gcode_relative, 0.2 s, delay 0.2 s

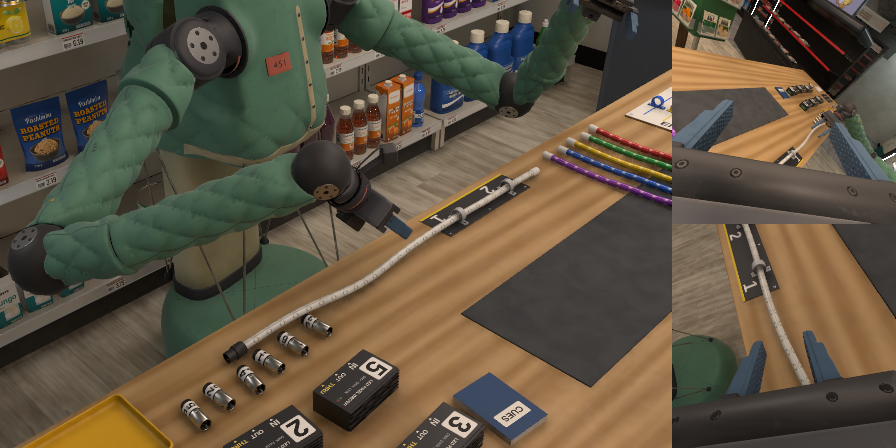R 667 -370 79, 21 66 -72, 95 -31 0, 43. L 786 143 308, 40 -90 -16, -82 -43 37, 110. Camera 1272 -1365 828, -49 68 -54, 81 59 0

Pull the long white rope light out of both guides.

T1 G91 G1 X1.5 Y8.8 Z-24.7 A-0.4 B0.3 C0.8 S38.3
